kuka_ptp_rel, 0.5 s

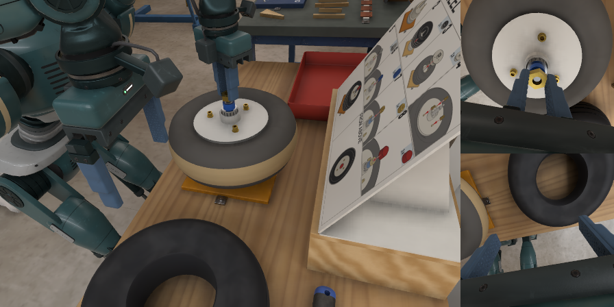R joints 139 48 -124 91 -60 96 -146, 457 -297 266, 1 -1 -100, 0 -100 1, 110. L joints 128 3 -121 75 -45 78 113, 478 -12 204, 0 -1 -100, 83 -55 0, 23. Torso joints 261. Base. Camera 685 -541 529, -29 70 -65, 95 30 -10

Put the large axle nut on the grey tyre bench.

L: PTP_REL {A1 3.59, A2 -2.63, A3 -5.81, A4 -0.37, A5 6.53, A6 -2.32, A7 33.32}
L: GRIP(0.0)
